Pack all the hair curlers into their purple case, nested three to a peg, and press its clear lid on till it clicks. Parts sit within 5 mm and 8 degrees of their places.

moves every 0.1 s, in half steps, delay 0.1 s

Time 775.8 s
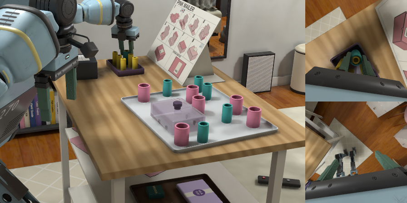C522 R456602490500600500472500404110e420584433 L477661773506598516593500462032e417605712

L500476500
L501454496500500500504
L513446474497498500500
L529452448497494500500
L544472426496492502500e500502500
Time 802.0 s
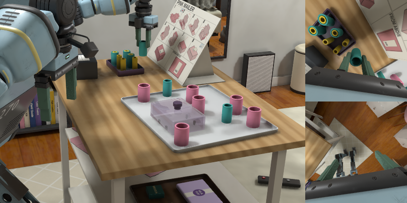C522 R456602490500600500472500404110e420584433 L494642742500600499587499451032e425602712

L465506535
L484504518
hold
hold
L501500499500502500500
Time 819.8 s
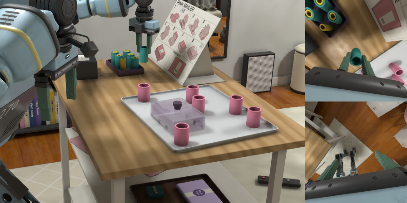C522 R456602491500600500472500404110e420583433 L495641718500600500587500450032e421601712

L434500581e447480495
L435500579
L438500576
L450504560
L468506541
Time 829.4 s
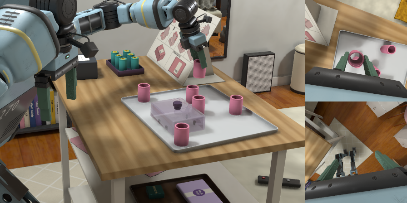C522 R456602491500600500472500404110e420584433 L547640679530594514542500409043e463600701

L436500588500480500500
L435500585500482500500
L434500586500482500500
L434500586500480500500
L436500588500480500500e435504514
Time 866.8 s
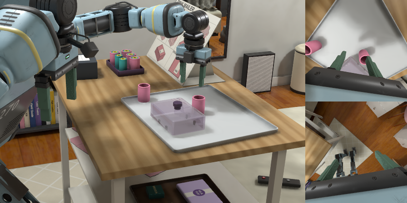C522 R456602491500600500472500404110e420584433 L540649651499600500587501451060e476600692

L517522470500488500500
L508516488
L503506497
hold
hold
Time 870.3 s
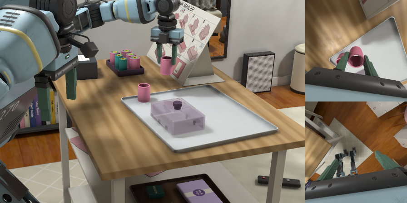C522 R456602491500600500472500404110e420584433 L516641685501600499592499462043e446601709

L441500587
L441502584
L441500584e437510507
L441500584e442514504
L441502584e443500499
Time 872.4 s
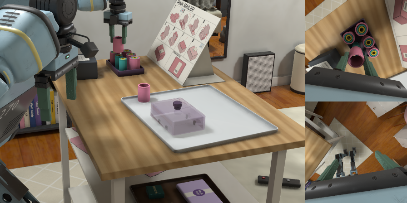C522 R456602491500600500472500404110e420584433 L469642755501600500592499462043e406598711

L500524503
L500528500
L501536499
L500546500
L500550500
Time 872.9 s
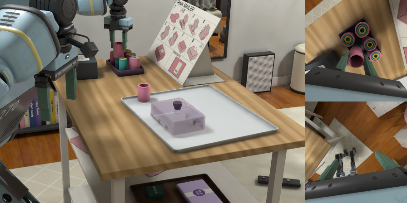C522 R456602490500600500472500404110e420584433 L469649755501600500592499462043e406600711

L500548500
L500538500
L500526500
L500514500
hold
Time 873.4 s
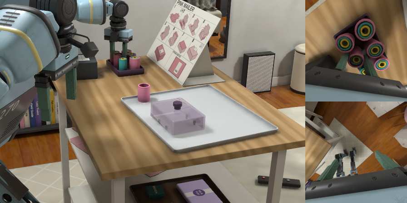C522 R456602491500600500472500404110e420584433 L469661755501600500592499462043e406603711

hold
hold
L500498500500500500513
L500494500
L500476500
L501458496499500501504
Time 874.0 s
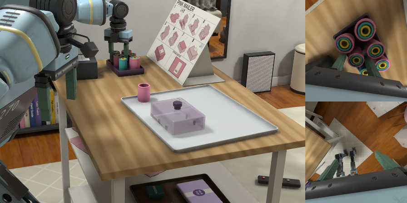C522 R456602491500600500472500404110e420584433 L469661755501600500592499462056e406603711

L508448477e496492499
L516448453e487496496
L525466428e489496498
L532488410e489500498
L534498401500500500500e493504499
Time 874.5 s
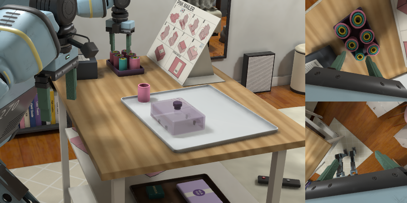C522 R456602490500600500472500404110e420584433 L473649746500600500592500462060e404601711

L534502401
L534502401
L536500402500500500500
L536500402e523502505
L534500401e533506506
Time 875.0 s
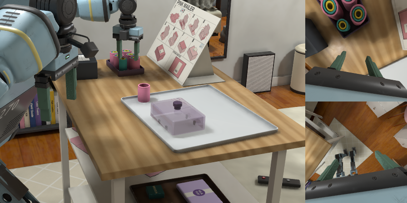C522 R456602491500600500472500404110e420584433 L482649718500600500592500462060e405600711

L534500401e541500505
Re497496500 L536500399e548500507
L533500402e555500505
L536500402e565498503
L534502401e569504501
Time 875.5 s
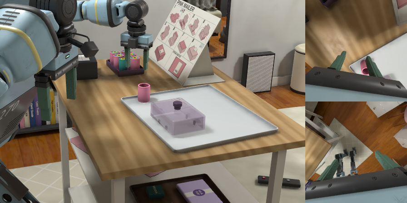C522 R456602491500600500472500404110e420584433 L491649690500600500592500462060e417601712

L532504407
L522514438
L511522467
L504516487
hold
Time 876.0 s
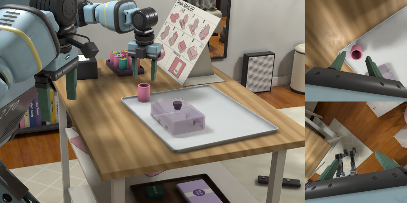C522 R456602490500600500472500404110e420584433 L497652670500600500592500462060e433601712

hold
hold
hold
L501524499
L500546497500500500493
L500548497
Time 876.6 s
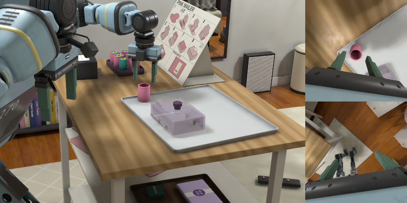C522 R456602490500600500472500404110e420584433 L497654670500600500592500462060e433601712

L501540499
L501522501
L500508500
hold
L500500500500500500488
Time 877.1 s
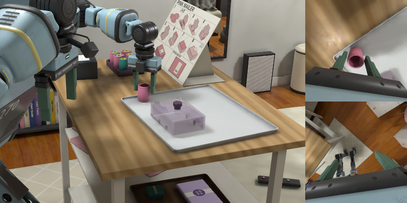C522 R456602491500600500472500404110e420584433 L497663669500600500592500462053e433600712

hold
hold
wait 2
L500498500500500500497
hold
L500500500
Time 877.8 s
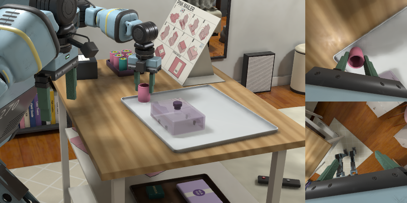C522 R456602491500600500472500404110e420584433 L497663669500600500592500462043e433600712

hold
L500496500
L499478501
L497456506
L491434522
L486422542e466502504
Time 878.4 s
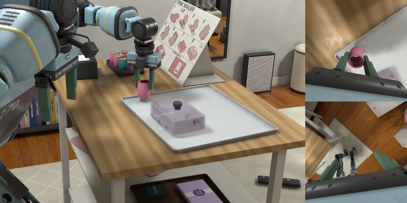C522 R456602491500600500472500404110e420584433 L497658670500600500592500462043e432600712

L477432563e456508503
L472450580
L470470592
L468486596
L467494598
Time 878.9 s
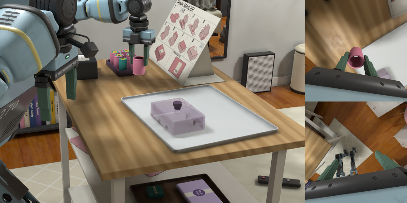C522 R456602491500600500472500404110e420583433 L492643686500600499592500462043e419601712

L468498596
L468500596
L468500596
L467500598
L468500596
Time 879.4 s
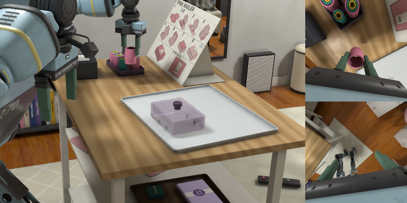C522 R456602491500600500472500404110e420583433 L483641716500600499592500462043e407599711

L468502596
L471502590
L479504570
L486506547
L492504523
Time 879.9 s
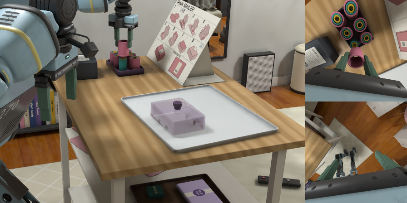C522 R456602491500600500472500404110e420583433 L475642740500600500593500462043e405597711

hold
L500500500
hold
hold
L503510503
L504520504
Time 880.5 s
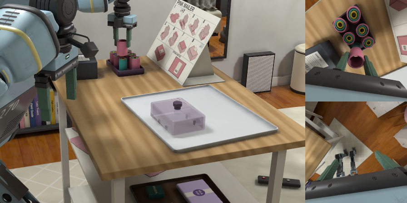C522 R456602491500600500472500404110e420583433 L474642743500600500592500462043e405597711

L504526504e504512501
L501530501
L500538500
L500546500
L500550500
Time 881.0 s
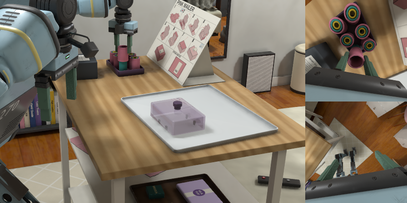C522 R456602491500600500472500404110e420584433 L475649744500600500592500462043e405599711

L500548500
L501538501
L501526501
L500512500
hold
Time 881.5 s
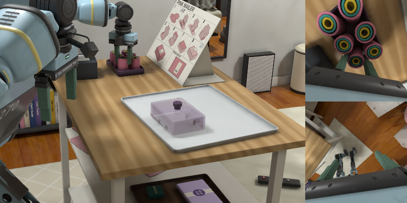C522 R456602491500600500472500404110e420584433 L475662744500600500592500462043e405601711

hold
L500500500499500501513
L500496500
L500478500
L500456497500500500493e496498499
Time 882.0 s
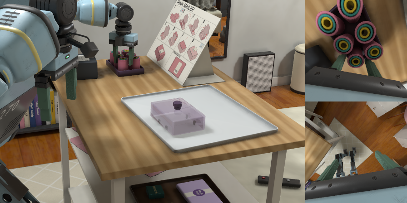C522 R456602491500600500472500404110e420584433 L475661744499600500592500462056e406601711

L506438481500502500500e496496499
L516434465500506500500e499488499
L527456438500512500500e503490500
L538482415500516500500e511500502
L541496405500516500500e519502503
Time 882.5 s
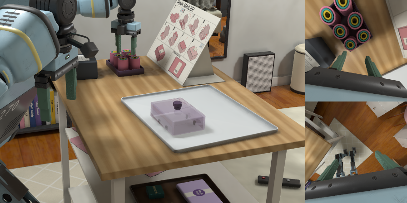C522 R456602490500600500472500404110e420584433 L479647733500600500590500456055e406599711

L541500405500516500500e526502505
L542500408500516500500e526502505
L543500406499516499500e534500504
L541500405497516500500e544502505
L541500405499518501500e550506505
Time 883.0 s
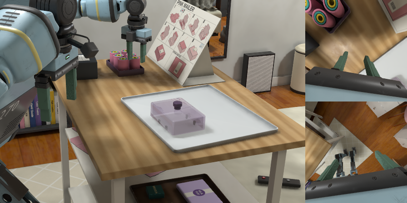C522 R456602491500600500472500404110e420584433 L490647707500600500582500443049e412599712

L542500408500518500500
L540502406500516500500
L540500406499516499500
L541500405499516499500
L541498405500516500500
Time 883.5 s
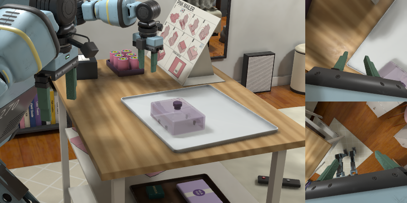C522 R456602491500600500472500404110e420583433 L501647681500600500572500430049e429600712

L541500405500516500500
L541500405499518499500
L541500405497518500500
L540500406499516501500
L540500406500516500500
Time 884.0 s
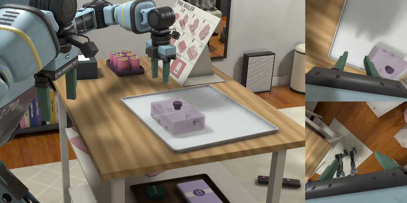C522 R456602491500600500472500404110e420583433 L511647657500600500560500420049e453601706

L541498405499516499500
L540498406499516499500e583498446
L539500408500516500500
L538500412500516500500
L528508434500512500500
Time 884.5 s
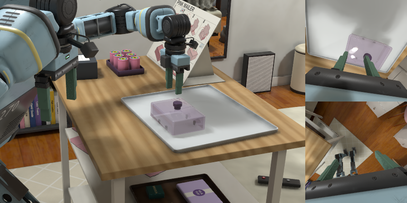C522 R456602490500600500472500404110e420584433 L523647628499600500546500411049e476602692

L517514458
L508510483499502499500
L503504494
hold
hold
hold
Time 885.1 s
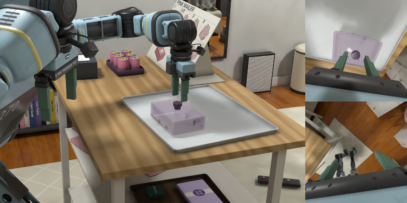C522 R456602491500600500472500404110e420584433 L526649620500600500542500409049e484603684

L496508499
L491518495501500499500
L493528496
L499534499500500500494
L500534500
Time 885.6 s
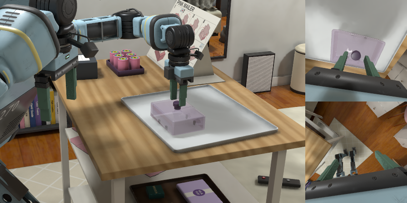C522 R456602490500600500472500404110e420584433 L525654620500600500542500409048e484604684

L500526500
L500514500
hold
L500504500500500500479
hold
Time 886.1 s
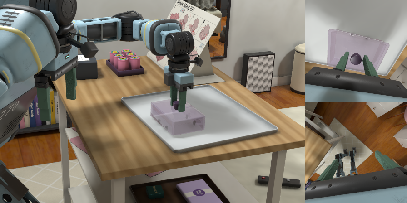C522 R455602490500600500472500404110e420584433 L525658620500600500542500409037e483606685

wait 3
L501504501500500500492
hold
hold
L500478503
L496452510
L490426529
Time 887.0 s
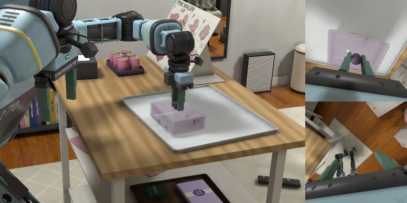C522 R456602491500600500472500404110e420584433 L525656620500600500542500409028e483606685

L481418550e467466532
L472432575
L465456591
L463478599
L462490603500502500500
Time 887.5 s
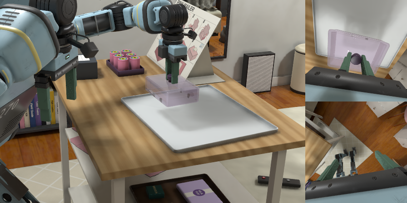C522 R456602490500600500472500404110e419583433 L519639636500600500542500409028e472599695

L462496603
L462498603
L463500602501500501500
L462502603e415506530
L460500605e417508522
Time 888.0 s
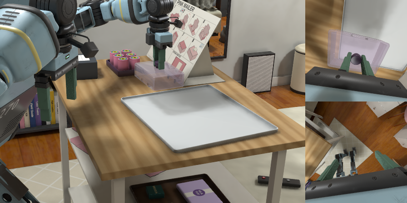C522 R456602491500600500472500404110e419583433 L509637665500600499541499409028e448599708

L462498603500502500500
L462500603
L460502605
L462500601
L463498602
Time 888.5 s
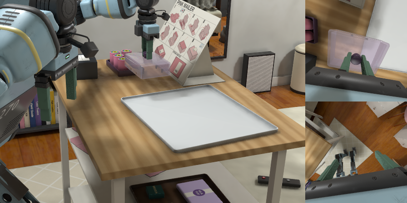C522 R456602491500600500472500404110e420584433 L499638694500600499540499408028e426600712

L462498603501502501500
L463500602e457478496
L462500603e466472496
L462498601
L462500603501502499500
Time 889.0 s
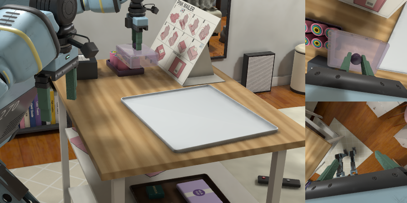C522 R456602491500600500472500404110e420584433 L488638722500600499539500408028e414596712

L462502603
L462502601
L466502596
L472506578
L482508552
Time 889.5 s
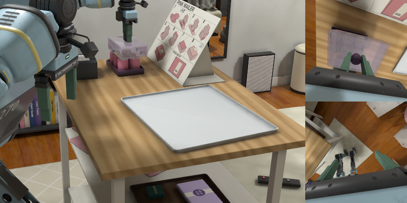C522 R456602491500600500472500404110e420584433 L478638751500600500539500408028e413595712

L493506526e513508504
hold
hold
hold
hold
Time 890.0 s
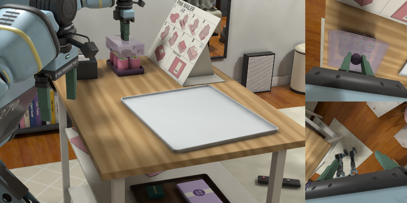C522 R456602491500600500472500404110e420584433 L476639758500600500539500408028e415596712

L501510499500502500500
L501522499
L500534500500502500500
L500546500
L500546500
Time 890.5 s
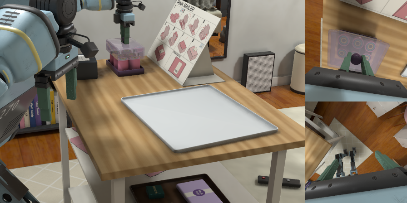C522 R456602491500600500472500404110e420584433 L476644758500600500537500407028e414596712

L500538500
L500526500
L500516500
L500512500
L500512500
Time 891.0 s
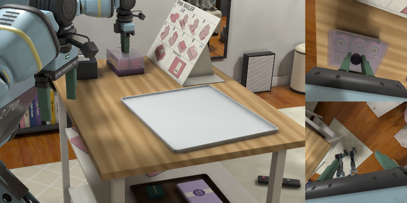C522 R456602491500600500472500404110e420584433 L476653758500600500537500407028e414598712

L500518500
L500522500
L501524501
hold
hold
